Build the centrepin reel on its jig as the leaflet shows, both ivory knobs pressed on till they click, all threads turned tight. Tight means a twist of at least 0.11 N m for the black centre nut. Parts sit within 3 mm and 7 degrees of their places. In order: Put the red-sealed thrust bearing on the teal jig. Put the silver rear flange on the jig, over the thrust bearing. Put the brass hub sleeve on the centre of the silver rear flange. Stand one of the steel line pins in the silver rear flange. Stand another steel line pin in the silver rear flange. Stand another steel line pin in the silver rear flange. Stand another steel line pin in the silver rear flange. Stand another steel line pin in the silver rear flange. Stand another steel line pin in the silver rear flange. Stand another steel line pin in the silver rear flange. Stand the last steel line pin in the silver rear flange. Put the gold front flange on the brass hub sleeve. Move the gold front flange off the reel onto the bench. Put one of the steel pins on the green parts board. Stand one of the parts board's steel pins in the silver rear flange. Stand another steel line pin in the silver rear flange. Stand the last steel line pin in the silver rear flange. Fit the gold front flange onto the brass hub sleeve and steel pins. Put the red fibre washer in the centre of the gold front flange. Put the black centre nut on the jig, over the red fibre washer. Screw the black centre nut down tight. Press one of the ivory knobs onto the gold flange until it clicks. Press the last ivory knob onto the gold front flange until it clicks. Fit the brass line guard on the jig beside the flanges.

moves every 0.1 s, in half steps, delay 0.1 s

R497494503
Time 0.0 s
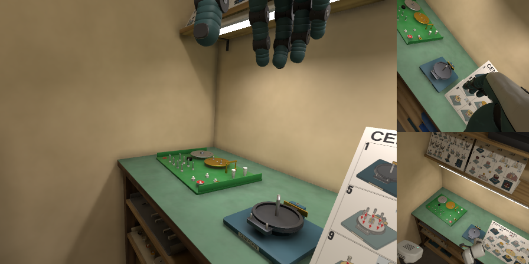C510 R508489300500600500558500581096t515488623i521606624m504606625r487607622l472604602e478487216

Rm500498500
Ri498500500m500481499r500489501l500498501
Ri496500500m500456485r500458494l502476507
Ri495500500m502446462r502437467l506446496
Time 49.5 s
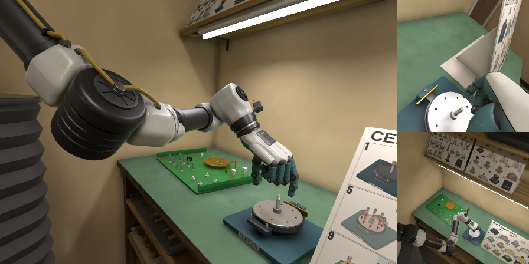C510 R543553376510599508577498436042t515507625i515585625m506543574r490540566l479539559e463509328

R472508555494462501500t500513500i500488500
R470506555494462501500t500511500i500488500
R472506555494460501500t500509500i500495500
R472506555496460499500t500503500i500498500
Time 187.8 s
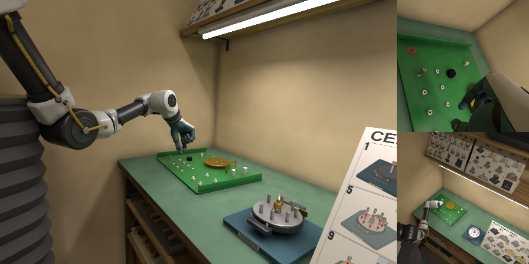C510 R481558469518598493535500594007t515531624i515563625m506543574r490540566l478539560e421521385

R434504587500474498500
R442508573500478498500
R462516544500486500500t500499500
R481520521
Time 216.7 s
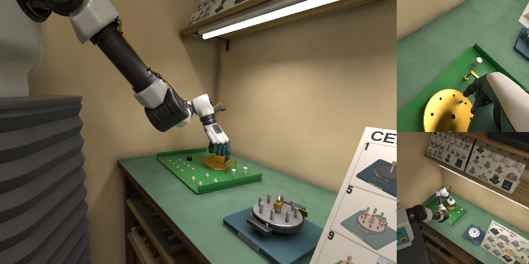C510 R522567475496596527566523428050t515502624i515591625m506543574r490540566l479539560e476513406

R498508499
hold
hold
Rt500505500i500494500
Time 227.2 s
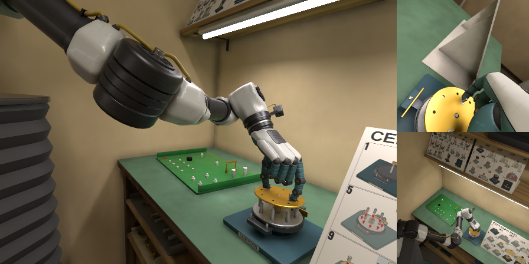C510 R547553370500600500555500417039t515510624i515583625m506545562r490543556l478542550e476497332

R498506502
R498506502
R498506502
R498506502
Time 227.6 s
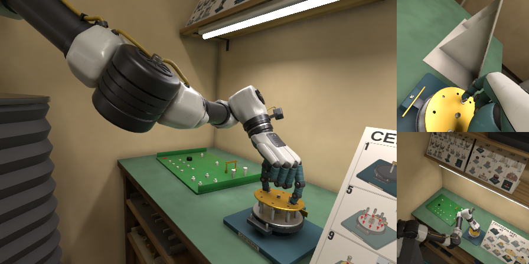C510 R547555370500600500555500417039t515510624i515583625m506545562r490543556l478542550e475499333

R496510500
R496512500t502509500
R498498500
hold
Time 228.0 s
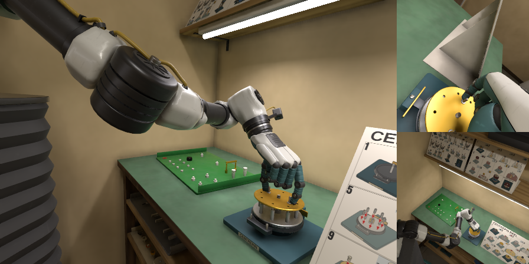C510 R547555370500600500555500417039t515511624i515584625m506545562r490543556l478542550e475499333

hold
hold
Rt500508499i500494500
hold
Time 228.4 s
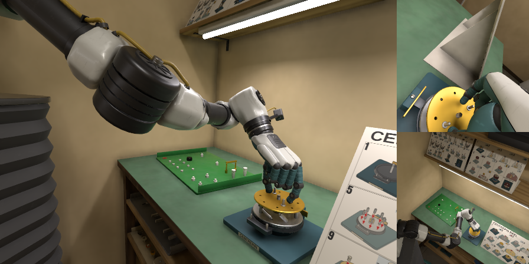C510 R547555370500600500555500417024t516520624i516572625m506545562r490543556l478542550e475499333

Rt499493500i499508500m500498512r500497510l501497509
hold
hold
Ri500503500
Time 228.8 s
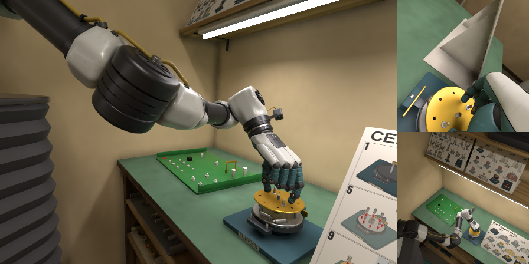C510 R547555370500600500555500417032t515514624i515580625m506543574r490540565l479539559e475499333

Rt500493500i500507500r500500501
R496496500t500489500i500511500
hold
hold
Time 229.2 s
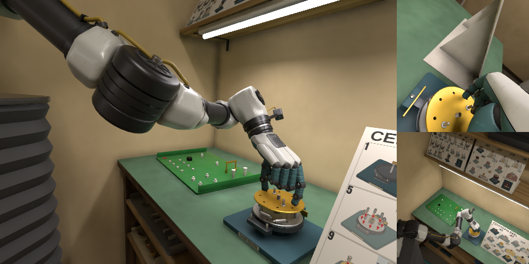C510 R547555370500600500555500417047t515504624i515590625m506543574r490540566l479539559e475499333

hold
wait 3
R498496500500504500500
R498494500500516500500
R498492500500528500500
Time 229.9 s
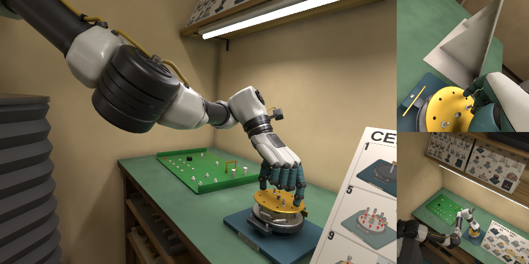C510 R547555370500600500554500416050t515502624i515591625m506543574r490540566l479539559e475499334

R498492500500534500500
R498494500500536500500
R498496500500536500500
R496496500500536500500
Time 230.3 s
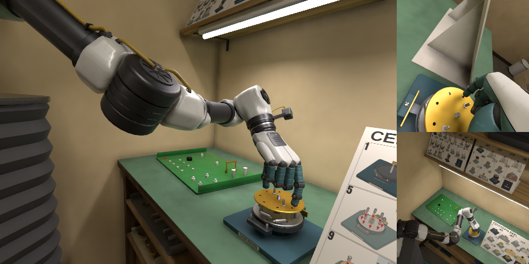C510 R547554370500600501534501406050t515502624i515591625m506543574r490540566l479539559e475501343

R496496500498536500500
R498496500498536500500
R498498500500536500500
R498496498500530498500
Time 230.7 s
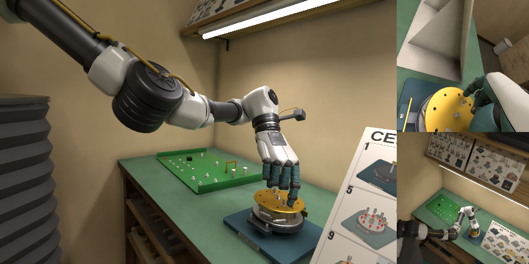C510 R547554370499600500510500400050t515502624i515591625m506543574r490540566l479539559e476501352

R496496498500518500500
R496496498500508500500
hold
hold
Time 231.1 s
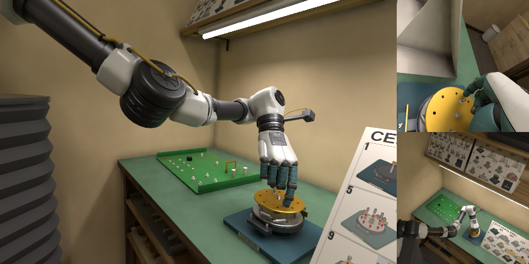C510 R547554370500600500498500400050t515502624i515591625m506543574r490540566l479539559e476501355

R496498498
R494500496t500507500i500493500
R494498496500498498500
R496496498t500506500i500493500
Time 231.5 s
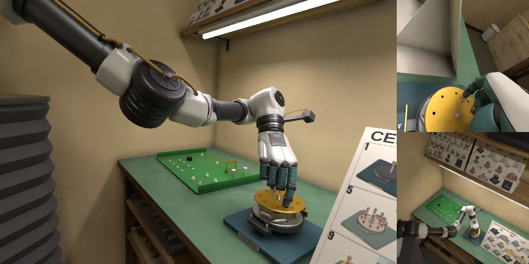C510 R547555370500600500499500400042t515508624i515586625m506543574r490540566l479539559e476501354

Rt500505500i500495500
Ri500495500r500500499
Rt500509500i500491500m500500497r500500497l500500498
Rt501511500i501490500l501500497
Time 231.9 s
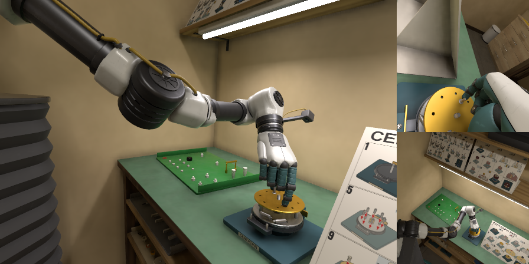C510 R547555370500600500499500400039t515509624i515583625m506543573r490540565l479539559e476501354

Rt501512500i501489500m500500497r500500497
Rm500500497r500500497l501501497
Rm500500497r500500497
Ri501489499m500500497r500500497l500500498
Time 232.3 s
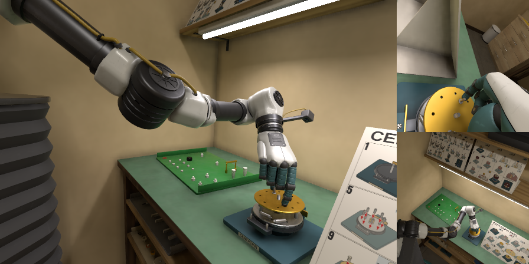C510 R547555370500600500499500400038t515510625i515583625m506543569r490540561l479540555e476501354

Rm500500497r500501497l500500498
hold
R498494498m500500497r500501498l500501498
R498492498
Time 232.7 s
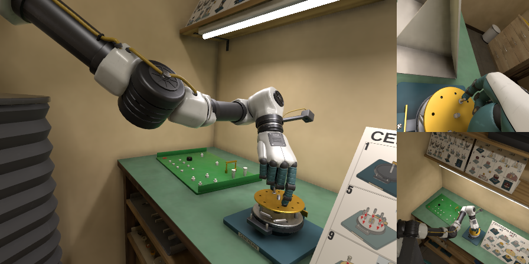C510 R547555370500600500499500400038t515510625i515583625m506543566r490541558l479540553e476501354

R496488500
R496486500m500501498r500501499l500501499
R496486500
R496486498
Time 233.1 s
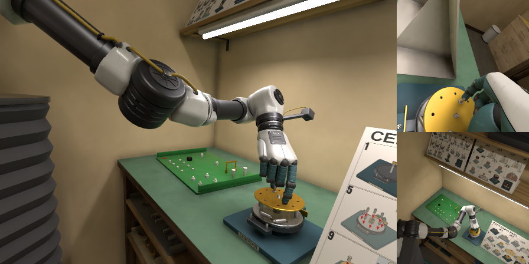C510 R547553370500600500499500400039t515510625i515583625m506544563r490542557l478541551e477501353

R496486498m500501500r499501499
R498484498
R498484500
R498484500
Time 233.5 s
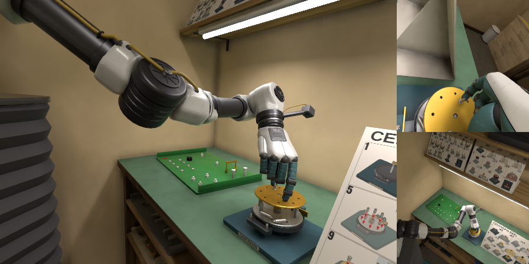C510 R547551370500600500499500400039t515510625i515583625m506545563r490543556l478542551e477500352

R496488500
R496490498
hold
hold
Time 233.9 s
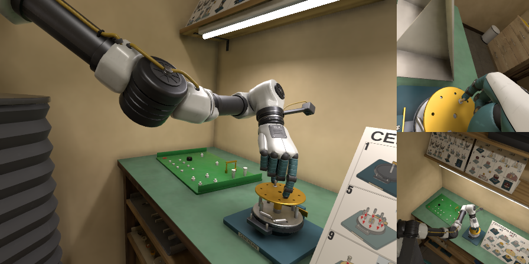C510 R547550370500600500499500400039t515510625i515583625m506545563r490543556l478542551e477500352

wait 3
R496496500
hold
hold
R496494500500496500500
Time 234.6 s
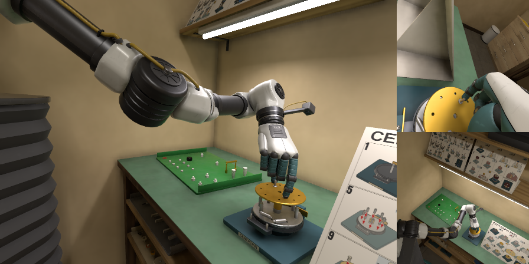C510 R547550370500600500499500400039t515510625i515583625m506545563r490543556l478542551e477500352

R496494500500490500500
R496492500500480500500
R496490500500472500500
R496488498500466500500
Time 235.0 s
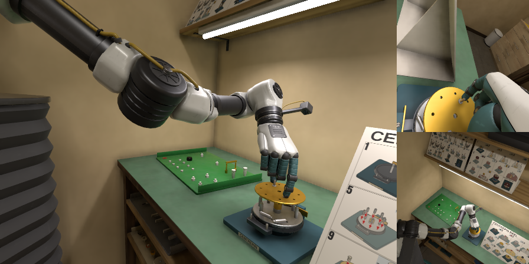C510 R547550370500600500508500400039t515510625i515583625m506545563r490543556l478542551e477500348

R496488498500462500500
R496488502500460500500
R494488506500458500500
R485490521500462500500
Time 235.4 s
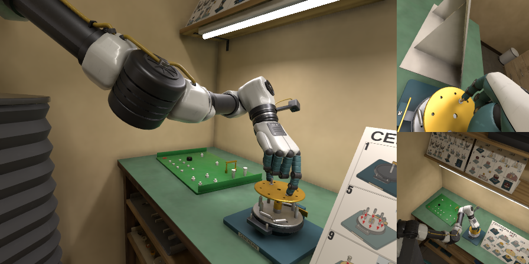C510 R546548370500600500533500406039t515510625i515583625m506545563r490543556l478542551e477498337

R474492537500468500500
R461494560500476500500
R452496577500482500500
R447496587500484500500
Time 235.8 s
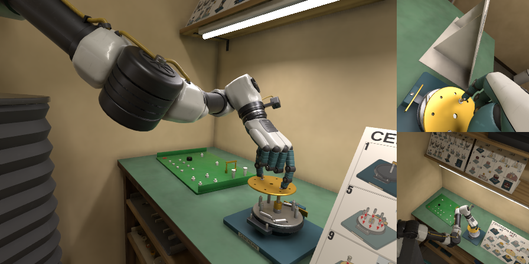C510 R541547378500600500552500414039t515510625i515583625m506545563r490543556l478542551e474503339

R447498587500486500500
R449500587500486500500
R450508583500486500500
R458524568500488500500
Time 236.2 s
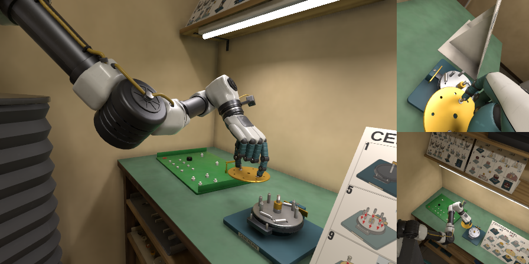C510 R531548395500600500560500420039t515510625i515583625m506545563r490543556l478542551e465513354

R467544552500490500500
R480558529
R489568515
R496570502
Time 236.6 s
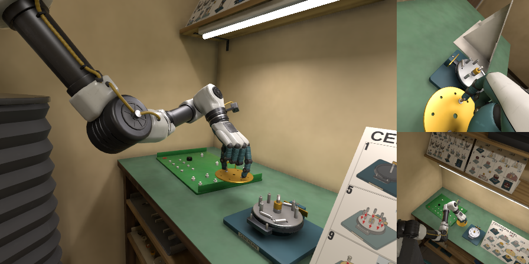C510 R526557404500600499564500423039t515510625i515582625m506545563r490543556l478542551e457518362

R496568500
R498554498
R496538500
R498518500
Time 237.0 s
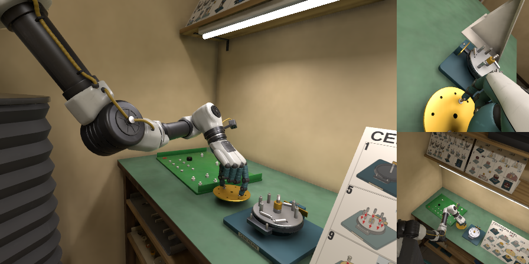C510 R526570404499600500564500423039t515510625i515582625m506545563r490543556l478542551e454519364

hold
hold
hold
hold
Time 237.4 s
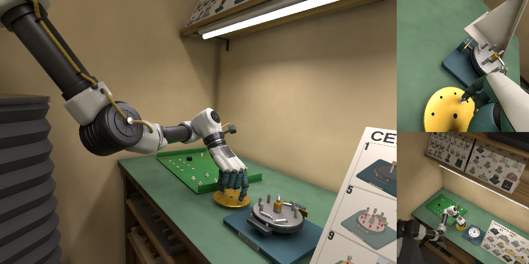C510 R526572404500600500564500423039t515510625i515582625m506545563r490543556l478542551e454520364

hold
R500494500
hold
hold
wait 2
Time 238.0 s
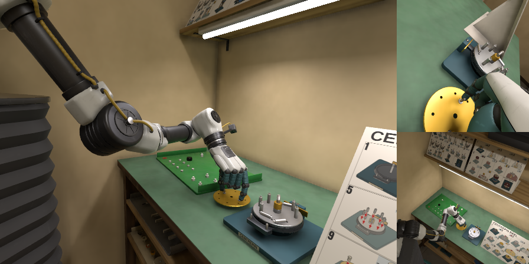C510 R526572404500600500564500423039t515510625i515582625m506545563r490543556l478542551e454519364

R498500498
R498504498
R498506500
R498504500
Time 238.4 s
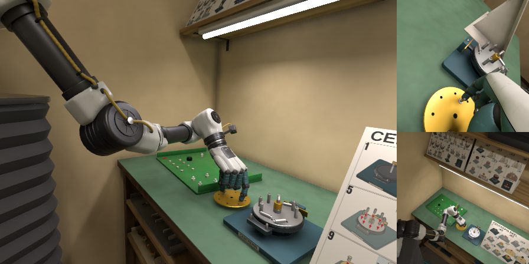C510 R526573404500600500564500423039t515510625i515582625m506545563r490543556l478542551e454520365

R498502500
R496502498
R496502500
R498500500
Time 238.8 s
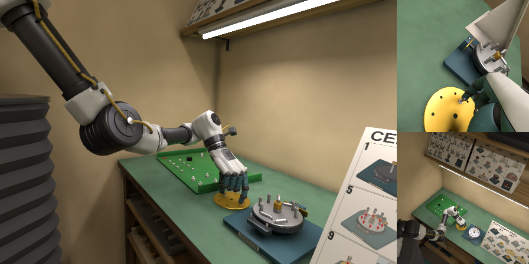C510 R526574404500600500564500423039t515510625i515582625m506545563r490543556l478542551e454520365

hold
R498496500
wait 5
Rt500508500i500493500
Rt500502500i500498500
Rt500499500i500501500
Rt500497500i500503500
Rt500495500i500506500m500500501r500500501
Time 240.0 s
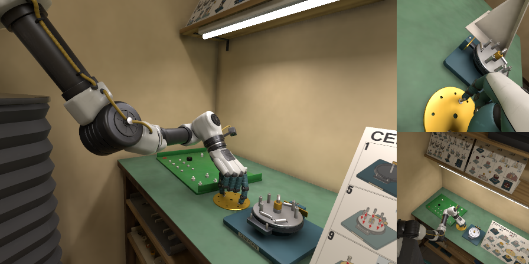C510 R526574404500600500564500423042t515508625i515584625m506545563r490543556l478542551e454520365

Rt500494500i500507500m500499505r500498503l500499504
Rt500497500i500504500m500498507r500498506l500499503
Rm500499508r500499504l501498505
Rl501499504
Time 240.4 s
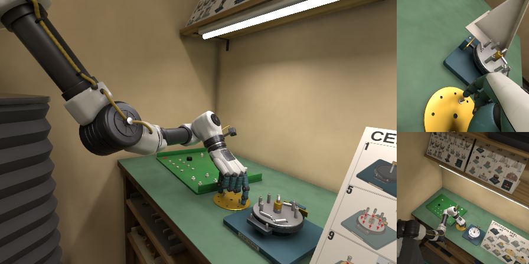C510 R526574404500600500564500423049t515503625i515591625m506544569r490540561l478540554e454520365

Rm500500504r500500502l500500503
Rl500500502
Rr500500502
Rr500500502l501500501
Rr500500502l501500501
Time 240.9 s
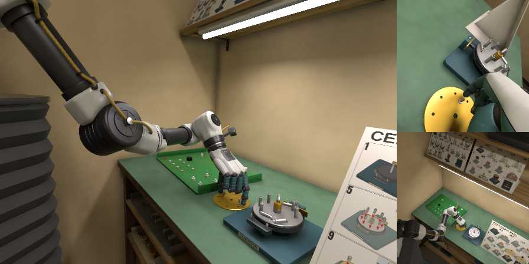C510 R526574404500600500564500423049t515503625i515591625m506543574r490540564l478539559e454520365

R498492498r500500502
R498486498
R498476500
R498464500500498500500
R498462500
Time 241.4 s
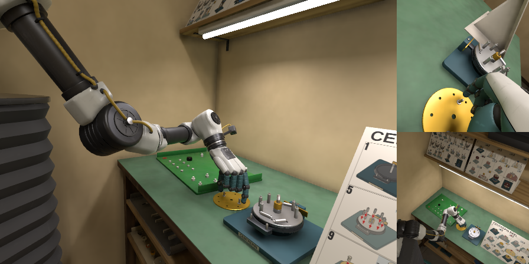C510 R526571404500600500564500423049t515503625i515591625m506543574r490540566l479539559e454519364

R498468498
R498480498
hold
R498496500
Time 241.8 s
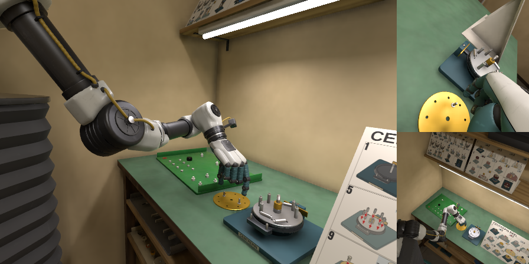C510 R526566404500600500565500424049t515503625i515591625m506543574r490540566l479539559e455519363

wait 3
Rt500498500i500502500
Rt500493500i500508500
Rt500488499i500512499
Rt500488498i500511498
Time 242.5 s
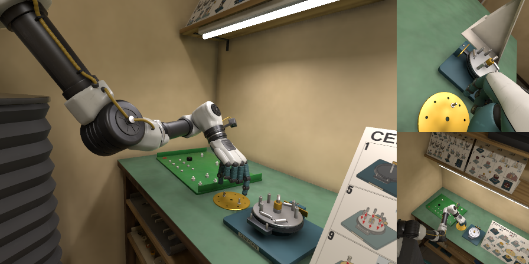C510 R526567404500600500565500424057t515498625i515597625m506543574r490540566l479539559e455519363

hold
hold
hold
hold
